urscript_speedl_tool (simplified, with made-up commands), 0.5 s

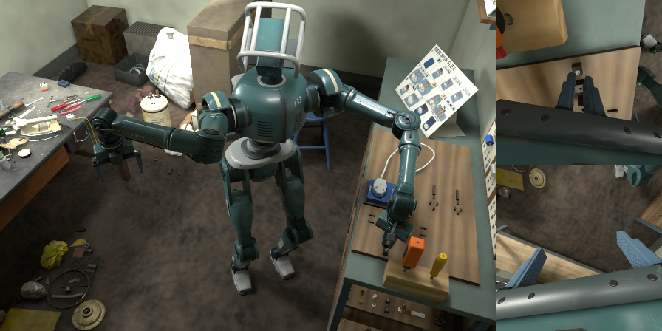R -407 908 915, 0 100 0, 93 0 36, 110. L 481 1175 836, 0 100 0, -75 0 66, 14. Base. Camera 1253, 0 69 72, 100 0 0

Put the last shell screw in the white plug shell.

right: speedl(in_tool([0.000, 0.000, 0.000, 0.00, 0.00, 0.00]), a=5)
right: rq_move(0)
left: speedl(in_tool([0.002, -0.004, 0.014, 0.00, 0.00, 0.00]), a=5)
left: rq_move(223)
set_base([0.000, 0.000, 0.000])
